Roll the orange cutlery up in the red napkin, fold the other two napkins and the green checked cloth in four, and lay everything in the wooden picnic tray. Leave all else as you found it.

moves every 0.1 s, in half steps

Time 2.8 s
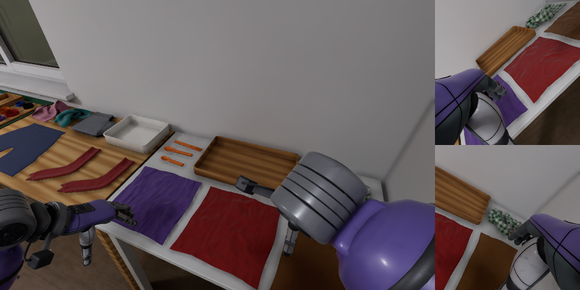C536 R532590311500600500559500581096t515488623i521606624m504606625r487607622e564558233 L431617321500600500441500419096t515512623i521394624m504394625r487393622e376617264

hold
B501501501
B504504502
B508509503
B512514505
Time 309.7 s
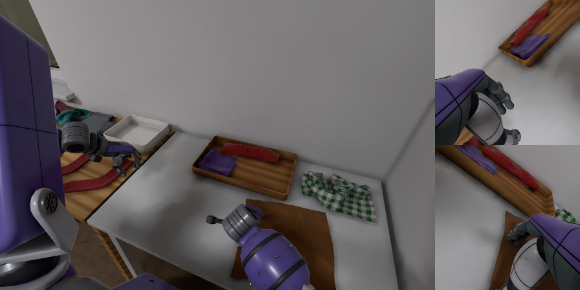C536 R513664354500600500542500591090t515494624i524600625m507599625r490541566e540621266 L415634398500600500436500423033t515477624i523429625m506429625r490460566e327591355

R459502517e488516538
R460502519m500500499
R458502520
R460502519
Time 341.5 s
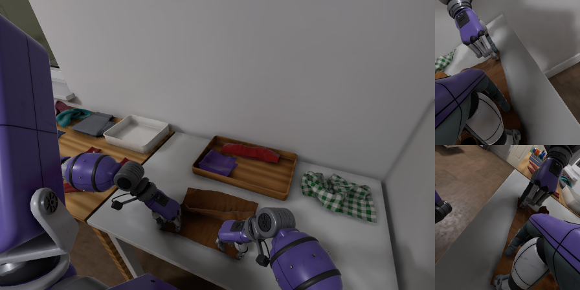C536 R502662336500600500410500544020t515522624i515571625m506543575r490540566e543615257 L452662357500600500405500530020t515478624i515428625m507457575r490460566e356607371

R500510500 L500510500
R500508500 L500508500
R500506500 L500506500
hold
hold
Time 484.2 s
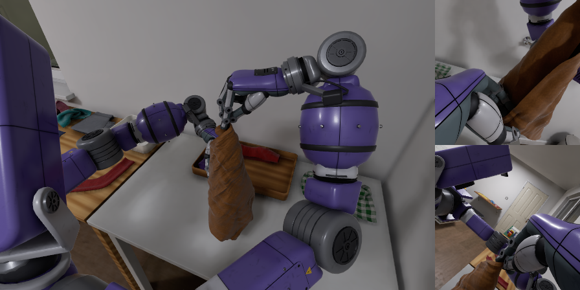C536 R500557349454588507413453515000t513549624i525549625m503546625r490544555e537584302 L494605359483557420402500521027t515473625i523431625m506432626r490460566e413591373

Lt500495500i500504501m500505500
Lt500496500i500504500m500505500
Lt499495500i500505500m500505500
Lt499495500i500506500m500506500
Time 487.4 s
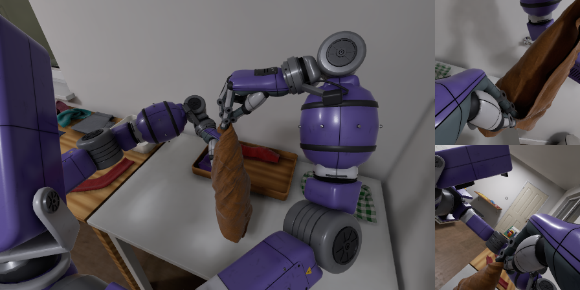C536 R500557349454588507413453515000t513549624i525549625m503546625r490544555e537584302 L494605359483557420402500521000t515456625i524448626m505453626r489457556e413591373

hold
R502500499 L498498501502502499500
R502502499 L496496502504502498500
R504504498 L491492504507502495500e487486505
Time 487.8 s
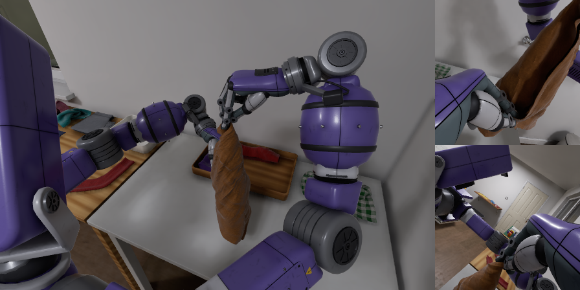C536 R500557349454588507413453515000t513549624i525549625m503546625r490544555e537584302 L494605359482558421402500522000t515456625i524448626m505453626r489457556e413590373

R506506500500502500500 L487488505512502493500
R508508499502504499500 L482486508516500491500
R510510498502504499500 L480484509517502489500
R513512499500504500500 L479480511519502488500
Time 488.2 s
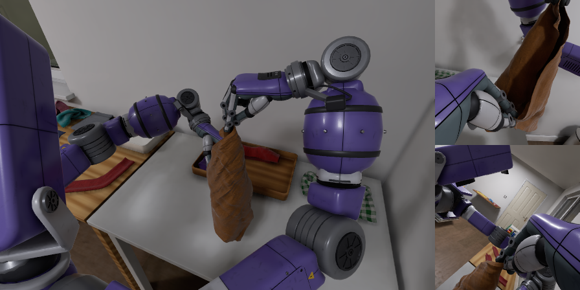C536 R501558349454588509413453517000t513549624i525549625m503546625r490544555e538585301 L491603360485566426403504523000t515456625i524448626m505453625r489457556e408587375

R515516500500506500500 L477476512521502487500t502482493
R516520502499506498500 L475476513522502486500
R516522502498506496500 L474474511524502484500
R519528503498508496500 L473470513525502483500
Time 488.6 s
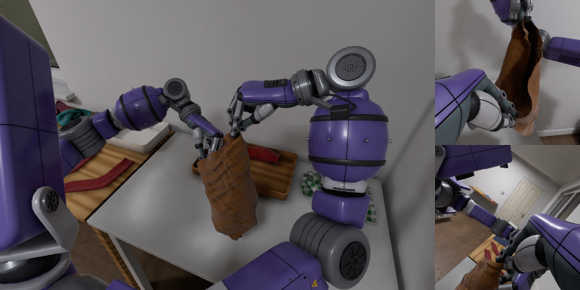C536 R505563349456589510413454521000t513549624i525549625m503546625r490544555e539588298 L485598364493580440404511526000t515456625i524448626m505453625r489457556e400584378

R519532505500510494500 L473468513527500482500
R522534506500510494500 L475468513525500483500e457476505
R522536506498508494500 L475466513525500483500
R522536506498508494500 L475468513525500481500
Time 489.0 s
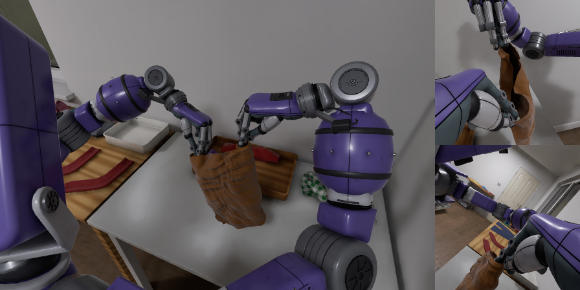C536 R510570350460591512413458527000t514549624i526549625m503546625r490544555e541591294 L480591367504590457406518529000t515455625i524448626m505453625r489457556e390579379

R520534507498508494500 L475470513525500481500
R516528506498508494500 L479474511520500485500
R515524505498508494500 L482478510517500489500
R512516502 L488486507511498491500
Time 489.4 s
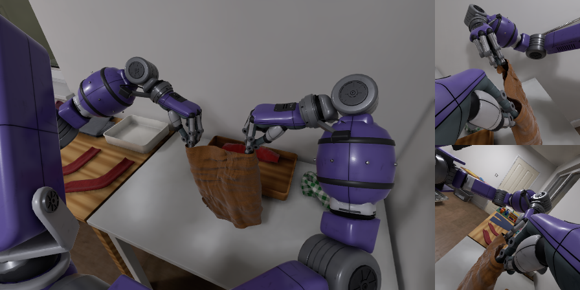C536 R514577351464593513414462533000t514549624i526549625m503546625r490544555e542594291 L476585370515595472409524532000t515455625i524448626m505453625r489457556e383577379

R505508502 L493492503507498495500
R501504502 L496496502503500497500
hold
hold
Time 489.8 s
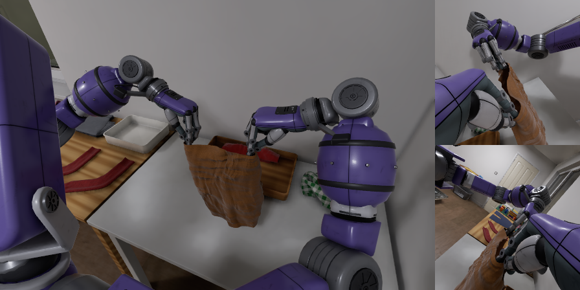C536 R514578352465593513414462534000t514549624i526549625m503546625r490544555e542595291 L475584371519595475409526532000t515455625i524448626m505453625r489457556e381577379

hold
hold
hold
hold
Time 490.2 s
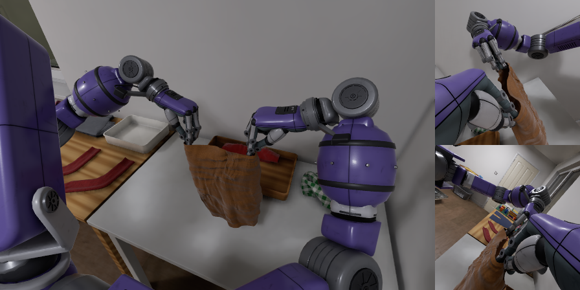C536 R514578352465593513414462534000t514549624i526549625m503546625r490544555e542594291 L475584371519595475409526532000t515455625i524448626m505453625r489457556e381577379

hold
hold
hold
hold
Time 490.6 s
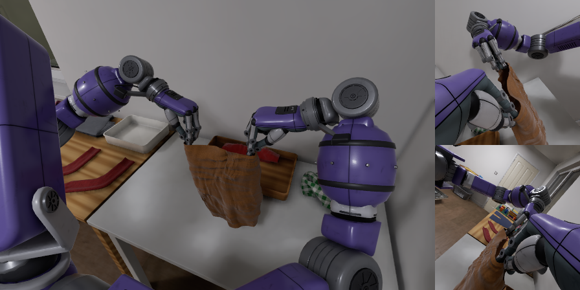C536 R514578352465593513414462534000t514549624i526549625m503546625r490544555e542594291 L475584371518595475409526532000t515455625i524448626m505453625r489457556e381577379

hold
hold
hold
hold
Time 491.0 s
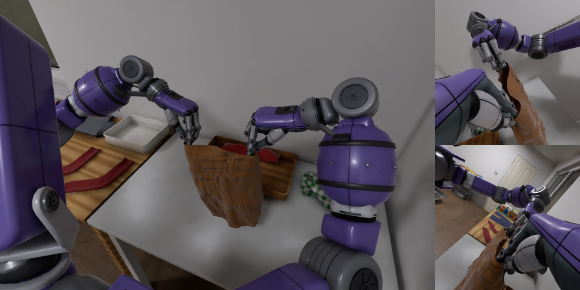C536 R514578352465593513414462534000t514549624i526549625m503546625r490544555e542594291 L475584371518595475409526532000t515455625i524448626m505453625r489457556e381577379

hold
hold
hold
hold
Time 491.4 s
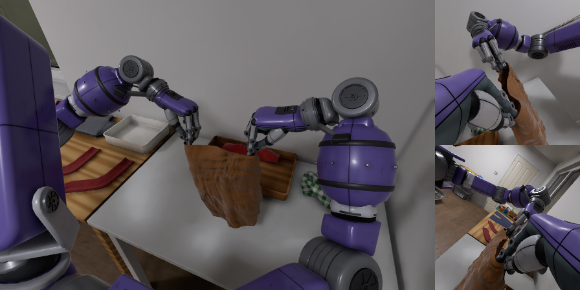C536 R514578352465593513414462534000t514549624i526549625m503546625r490544555e542594291 L475584371518595475409526532000t515455625i524448626m505453625r489457556e381577379

hold
R503500501500504500500 L501500502500498500500
R503502503499508498500 L499502503502494499500
R502504506499512498500 L498502505502488499500
R503506507497518497500 L496502510502482499500
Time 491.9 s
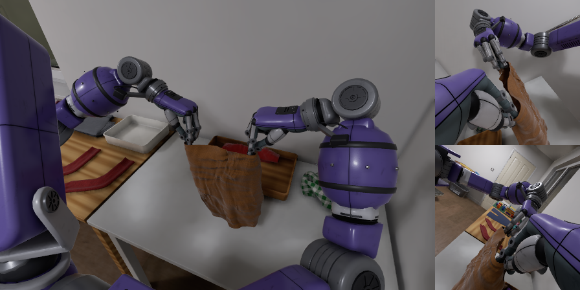C536 R515579352466593515415463538000t514549624i526549625m503546625r490544555e543595290 L475585372520595476408526528000t515455625i524448626m505453625r489457556e379577379

R506508510495524498500 L497502514502478499500e471488497
R508512514495528498500 L498502516504474500500
R508512514495532498500 L496504517504472500500
R509512516495534498500 L496504517504470498500
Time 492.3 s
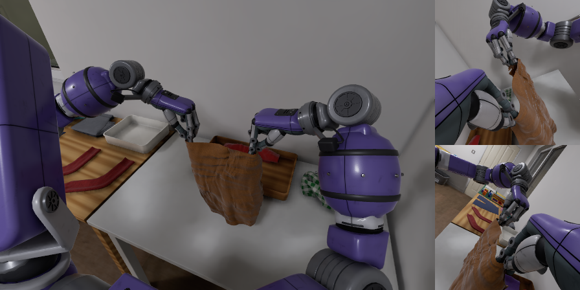C536 R516581355470594517423466554000t514549624i526549625m503545625r490544555e544596285 L475585375523596482404526514000t516455625i525447626m505454625r489457556e373575378

R509512516493532499500 L496504517504470498500
R509512516493532499500e508494477 L496504517504470500500
R509512516493534499500 L497504519504470500500
R509512516493534499500 L497504519504470500500
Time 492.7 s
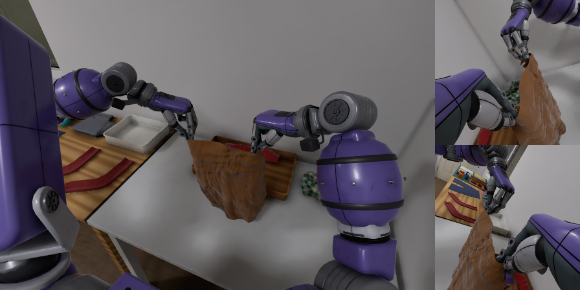C536 R519583359477595519441471575000t514549624i526549625m503545625r490544555e546595281 L474586379527596491404526490000t516455625i525447626m505454625r489457556e368572377

R509512516495534498500 L499504518505468502500
R510510518497534497500 L500504522505468502500
R510510520497534497500 L503504523505468502500e500474494
R511508521498534496500 L506504524503466503500
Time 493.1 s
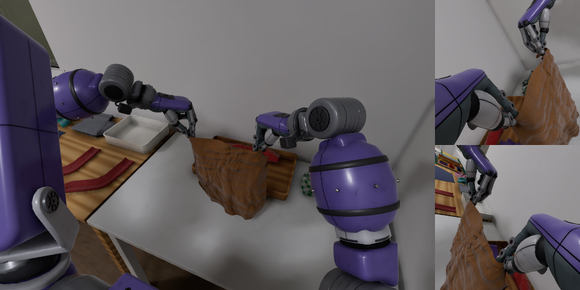C536 R521586362482596520459474587000t514549624i526549625m503545625r490544555e546595278 L474587384527596500408526471000t517455625i525447626m505455624r489457556e367568375

R512506523498536496500 L506504524502466504500
R512506523498536496500 L506504526502466506500
R512506523500534496500 L506504526504466505500
R512506523500534494500 L508504525504466505500
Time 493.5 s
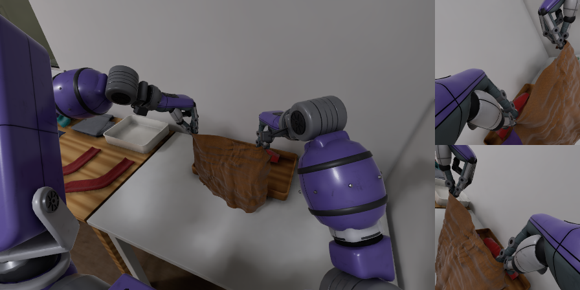C536 R524587367491597522483477596000t514549624i526549625m503545625r490544555e546594279 L475588389523597508417523449000t517455625i525446626m505455624r489457556e371563375

R510506524498534494500 L508504525502468506500
R512506523498534494500 L506504526502468506500
R510506520498530496500 L507504521502472504500e529482497
R506506515498524496500 L507502517502478504500e524484496
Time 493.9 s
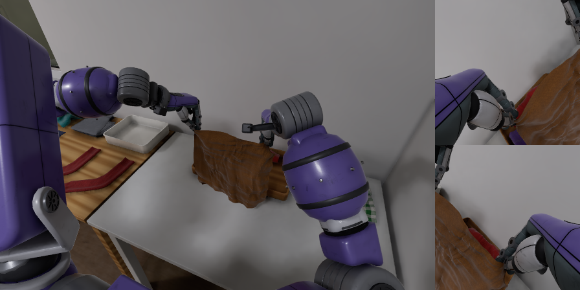C536 R527589372500598522506478597000t514549624i526549625m503545625r490544555e545592283 L476589395517598514431522431000t517455625i525446627m505456624r489457556e377560375

R504502509499514498500 L505502511501486502500e516490498
R503502507497508499500 L500502506501492502500
L500500504501496502500
R500500500500502500500 L501500502
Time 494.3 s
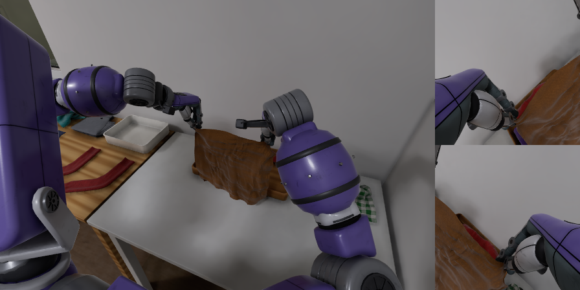C536 R528589374503598520516480597000t514549624i526549625m503545625r490544555e545592285 L477589397513598516438521425000t517455625i525446627m505456624r489457556e380558374

hold
R500500500
hold
hold
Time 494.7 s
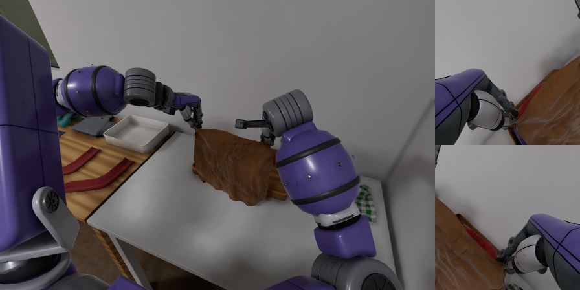C536 R528589374503598520516479596000t514549624i526549625m503545625r490544555e545592285 L477589397513598516438521425000t517455625i525446627m505456624r489457556e380558374

hold
hold
hold
hold
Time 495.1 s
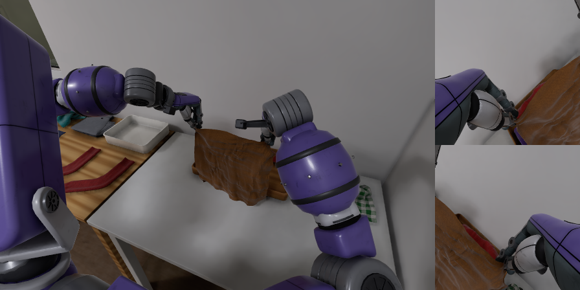C536 R528589374503598520516479596000t514549624i526549625m503545625r490544555e545592285 L477589397513598516438521425000t517455625i525446627m505456624r489457556e380558374

hold
hold
R501502502 L501502502
R502504506 L502504504
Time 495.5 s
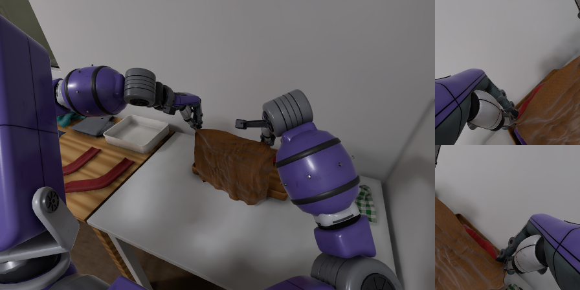C536 R528589374503598520516479596000t514549624i526549625m503545625r490544555e545592285 L477590398513598516438521425000t517455625i525446627m505456624r489457556e380558374

R504506509 L504506509
R505508513 L505508513
R507514517 L509512516
R507518517 L510516518
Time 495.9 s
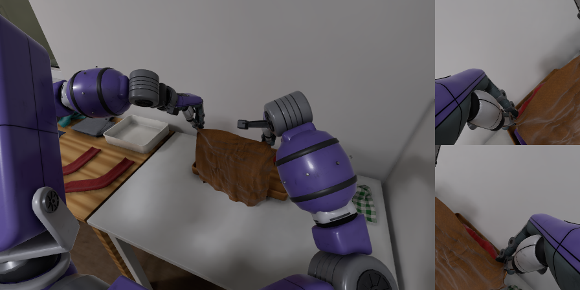C536 R529592377503598520516479596000t514549624i526549625m503545625r490544555e544593286 L479592400513598516437521425000t517455625i525446627m505457624r489457556e381560375

R505520513 L505520513
R504520505 L502522504
R498522494500498500500 L498524494499502498500
R494526485 L494528485
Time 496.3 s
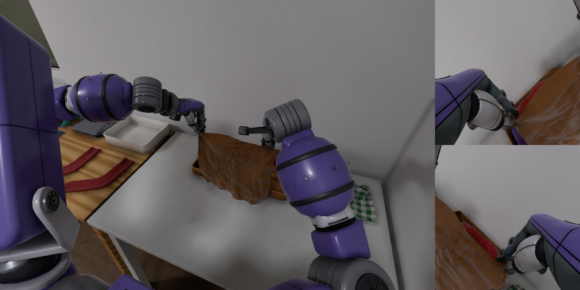C536 R529597378503598520515480597000t514549624i526549625m503545625r490544555e544595285 L479597401514598516437521425000t517455625i525446627m505457624r489457556e381562376

R491530478500498500500 L489530479500502500500
R488532472500498500500 L487530475
R486530471500496500500e508506462 L488530472500504500500e485508500
R488530472 L488532470498504501500e485502500
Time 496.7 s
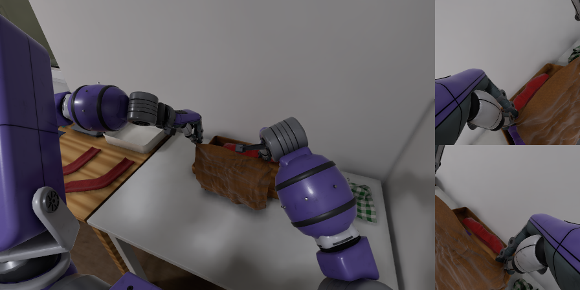C536 R527602373503598521514479597000t514549624i526549625m503545625r490544555e546598278 L476602396514598516436521426000t517455625i525446627m505457624r489457556e378565376

R488530472498498501500 L486530471e487508501
R488532472498496501500 L487532473499502503500e490512502
R487532473496496502500 L488532472497504503500
R488530472496498500500 L488530472497504503500
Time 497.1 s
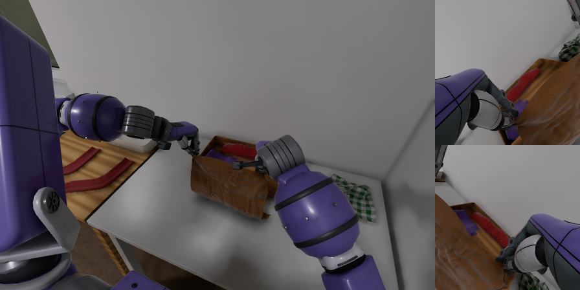C536 R524610366502598519512481598000t514549624i526549625m503545625r490544555e547600271 L473610389513598514434519428000t517455625i525446627m505457623r489457556e375567377

R488530472496498500500 L488530472497502503500
R487530473496496502500 L488530472496502502500
R488530472496496502500 L487530473496502502500
R487530473496498500500 L487532473497502503500
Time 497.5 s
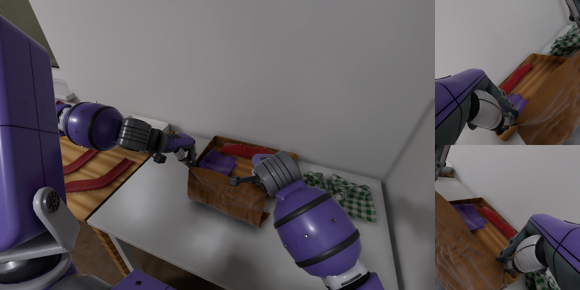C536 R521617360501599516509484598000t514549624i526549625m503545625r490544555e547600265 L470617383512599512432516428000t517455624i525446627m505457623r489457556e374570377

R487530473494498500500 L489530474497504503500
R488530472494496500500 L489530474495504504500
R489526474494496502500 L489526474495502504500e498502501
R489526474494498500500 L489526474495502504500
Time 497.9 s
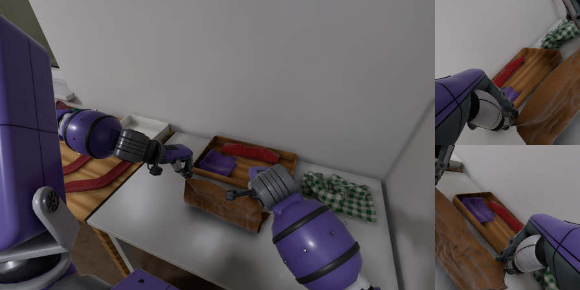C536 R519623354500599512507488599000t514549624i526549625m503545625r490544555e547600259 L468623377509599509430513429000t517455624i525446627m505457623r489457556e373572378

R490526476494498500500 L490524476495504504500
R489526479492498501500 L490526476494504507500
R489522479492498501500 L491524478494502507500
R491522478494498500500 L491522478496502506500
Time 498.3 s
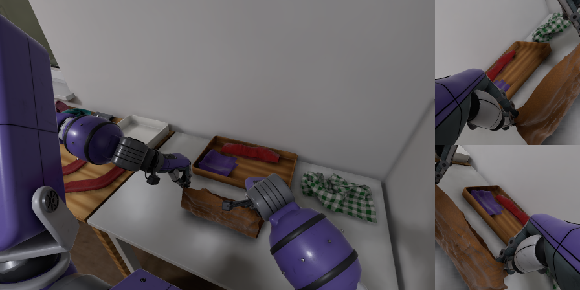C536 R516628349500600507506493600000t514549624i526549625m503545625r490544555e547600256 L466628372505600505428507431000t517454624i525446627m505457623r489457556e374574378

R492518482494498500500 L492518482495502504500
R494514485494498500500 L494514485495502504500
R494510492496498500500 L496510491
R498506494 L498506494
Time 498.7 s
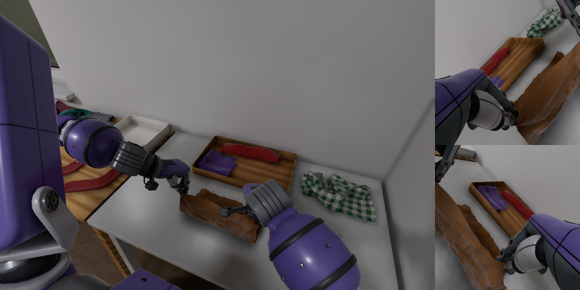C536 R515631346500600503505497600000t514549624i526549625m503545625r490544555e547600254 L464631369503600502427504431000t517454624i525446627m505457623r489457556e374575378

hold
hold
R500500500 L500500500
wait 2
R502502504 L501502502498500501500
R503504507497502499500 L505504507
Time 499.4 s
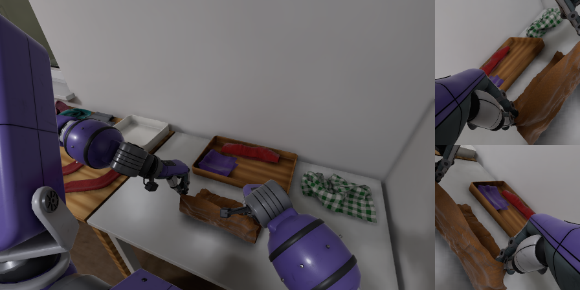C536 R515631346500600503505497600000t514549624i526549625m503545625r490544555e547600254 L464631369503600502427503431000t517454624i525446627m505457623r489457556e374575378

R505506511494502500500 L507506512497498503500
R509508516492504501500 L510508518494498507500
R511514521489506500500 L512512523492498508500e519498503
R513516525489506500500 L516516528492496508500e523498503
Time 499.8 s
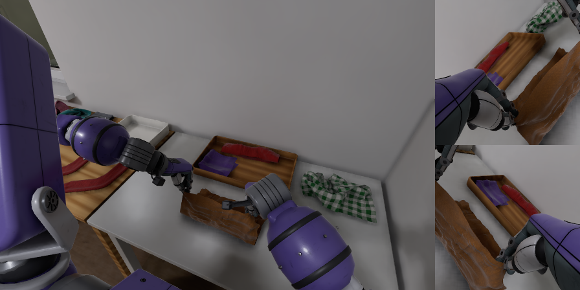C536 R517633349500600497508503600000t514549624i526549625m503545625r490544555e547602260 L466633372498600498428498430000t517454624i525446627m505457623r489457556e377575378

R513518527489508500500 L517518530492496508500i496514495
R515520526487508501500 L517520530491496510500
R513522527487506501500 L517522530490496508500
R513524527489506500500 L516524528492496508500
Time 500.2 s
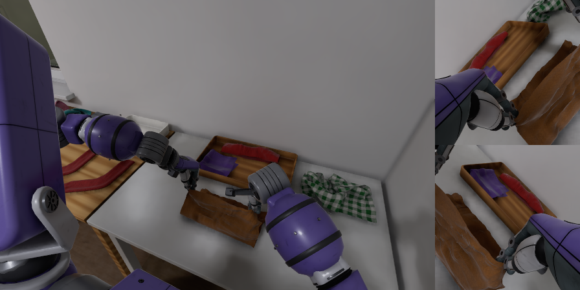C536 R520637354498599488513512598000t514549624i526549625m503545625r490544555e546606269 L470638379492599491431488429000t517455624i525446627m505457623r489457556e382577379

R513524525489506500500 L515524526494496507500
R515524524490508502500 L515524526494496507500
R515524524490508502500 L515524526492496506500
R515526524490506502500 L515524526492496506500
